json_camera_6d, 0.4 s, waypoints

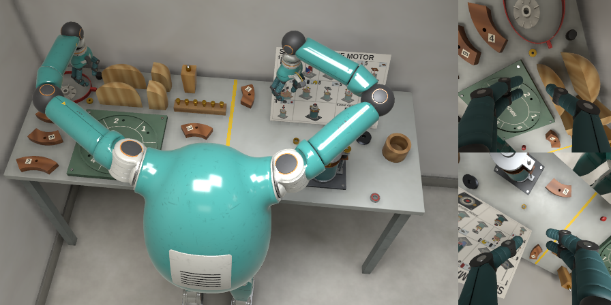R 195 -205 1722, 1 53 85, -86 43 -26, 37, tips 0 -28 146, 12 26 147, -12 26 147. L -531 -286 1930, 1 52 85, 58 -70 42, 36, tips 0 27 145, 12 -27 147, -12 -26 147. Base. Camera 1668, -1 -53 -85
{"right": {"position": [0.195, -0.205, 1.722], "rotation": [0.505, 0.731, -0.459, -0.863, 0.434, -0.259], "gripper": 0.037, "thumb": [0.000, -0.028, 0.146], "index": [0.012, 0.026, 0.147], "middle": [-0.012, 0.026, 0.147]}, "left": {"position": [-0.531, -0.286, 1.930], "rotation": [-0.813, -0.495, 0.308, 0.583, -0.696, 0.420], "gripper": 0.036, "thumb": [0.000, 0.027, 0.145], "index": [0.012, -0.027, 0.147], "middle": [-0.012, -0.026, 0.147]}, "base": [0.000, 0.000, 0.000]}

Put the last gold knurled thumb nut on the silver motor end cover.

{"right": {"position": [0.196, -0.204, 1.722], "rotation": [0.505, 0.732, -0.458, -0.863, 0.433, -0.260], "gripper": 0.037, "thumb": [0.000, -0.027, 0.146], "index": [0.012, 0.026, 0.146], "middle": [-0.012, 0.026, 0.147]}, "left": {"position": [-0.530, -0.286, 1.929], "rotation": [-0.813, -0.495, 0.307, 0.583, -0.695, 0.420], "gripper": 0.036, "thumb": [0.000, 0.028, 0.146], "index": [0.012, -0.026, 0.147], "middle": [-0.012, -0.026, 0.147]}, "base": [0.008, 0.032, 0.002]}
